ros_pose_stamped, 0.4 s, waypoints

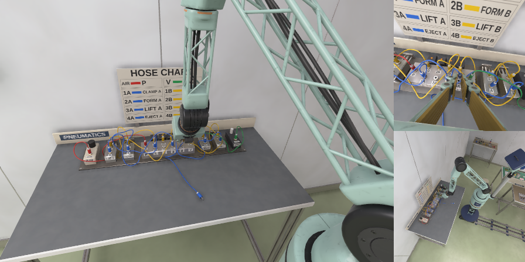R 269 -715 107, -1 -65 -76, -100 2 0, 12. Base. Camera 434 107 721, -23 -80 -56, -97 25 5
pose: {position: {x: 0.2693, y: -0.7153, z: 0.1074}, orientation: {x: 0.656, y: -0.669, z: 0.243, w: 0.249}}
gripper: {position: 0.0122}
base: {forward: 0.0000, left: 0.0000, turn_left: 0.000}

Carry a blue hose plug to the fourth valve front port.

pose: {position: {x: 0.2618, y: -0.6968, z: 0.1712}, orientation: {x: 0.657, y: -0.685, z: 0.240, w: 0.204}}
gripper: {position: 0.0005}
